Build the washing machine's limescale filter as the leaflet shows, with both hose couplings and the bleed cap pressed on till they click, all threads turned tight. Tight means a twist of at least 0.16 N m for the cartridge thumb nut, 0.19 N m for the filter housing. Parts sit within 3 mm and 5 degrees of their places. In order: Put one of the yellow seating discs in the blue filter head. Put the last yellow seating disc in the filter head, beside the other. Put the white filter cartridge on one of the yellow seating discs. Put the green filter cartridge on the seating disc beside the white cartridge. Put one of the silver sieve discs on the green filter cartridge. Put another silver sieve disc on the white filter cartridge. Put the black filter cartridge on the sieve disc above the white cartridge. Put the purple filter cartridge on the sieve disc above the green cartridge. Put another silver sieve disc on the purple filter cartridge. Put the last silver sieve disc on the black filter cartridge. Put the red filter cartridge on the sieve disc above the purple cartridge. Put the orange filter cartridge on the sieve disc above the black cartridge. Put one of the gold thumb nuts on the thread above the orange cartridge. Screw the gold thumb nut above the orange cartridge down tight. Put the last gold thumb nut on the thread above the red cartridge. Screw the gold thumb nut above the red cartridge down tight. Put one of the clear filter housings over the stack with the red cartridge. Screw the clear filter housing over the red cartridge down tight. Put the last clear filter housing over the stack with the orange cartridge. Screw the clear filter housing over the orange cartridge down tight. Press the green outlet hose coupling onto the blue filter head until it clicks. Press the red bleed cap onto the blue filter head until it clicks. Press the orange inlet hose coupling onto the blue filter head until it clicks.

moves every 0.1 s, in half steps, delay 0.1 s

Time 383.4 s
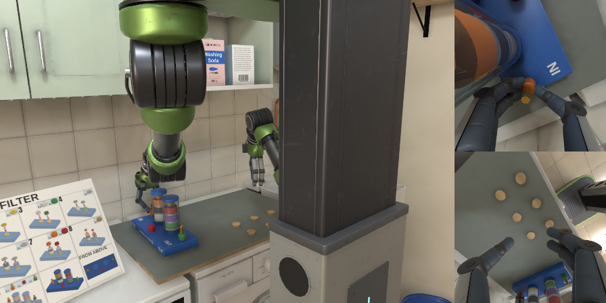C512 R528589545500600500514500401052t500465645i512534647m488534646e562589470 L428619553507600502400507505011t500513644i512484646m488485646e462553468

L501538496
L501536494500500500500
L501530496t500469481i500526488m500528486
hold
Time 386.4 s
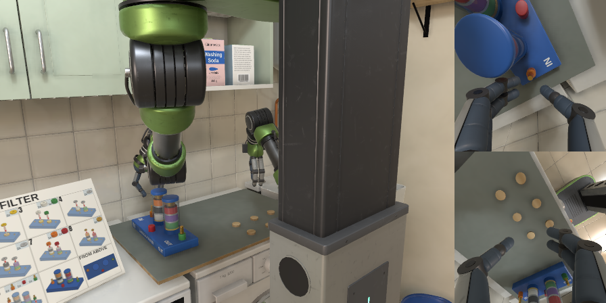C512 R527589545500600500514500401052t500465645i512534647m488534646e562589471 L429594551507600502400507506032t500525645i512476646m488475646e463554466

L538402422499514504500i500499500
L542434392497520506500
L538458371497524506500
L518474359497526506500
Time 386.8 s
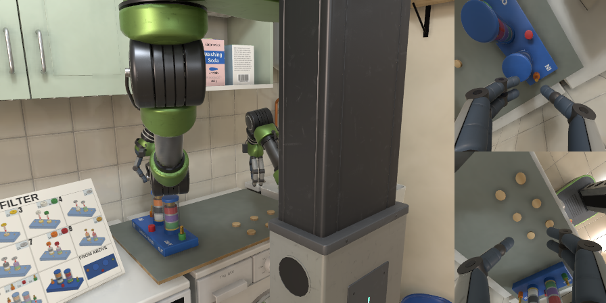C512 R528589545500600500514500401052t500465645i512534647m488534646e562589471 L434584539504600501401504514033t500525645i512475646m488475646e466564459

L496482356499528506500
L472486362499526506500
L456488373499524506500
L453490397497520504500
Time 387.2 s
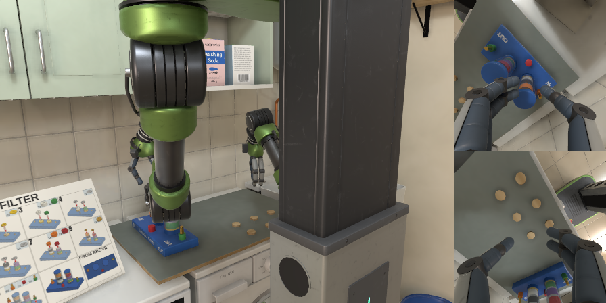C512 R527589545500600500514500401052t500465645i512534647m488534646e562589471 L432581518501600501404501527033t500525645i512475646m488475646e466575444

L458492422497516504500
L473494452
hold
hold
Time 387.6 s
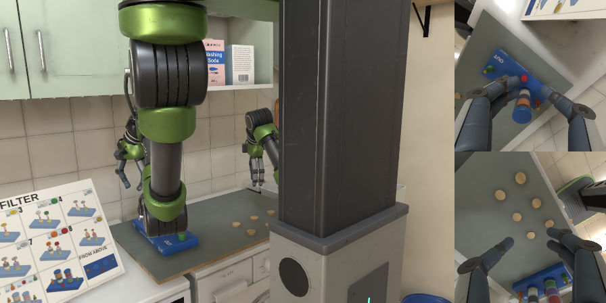C512 R527589545500600500514500401052t500465645i512534647m488534646e562589471 L426580509500600500406500534033t500525645i512475646m488475646e465578439

L499498494
hold
hold
hold
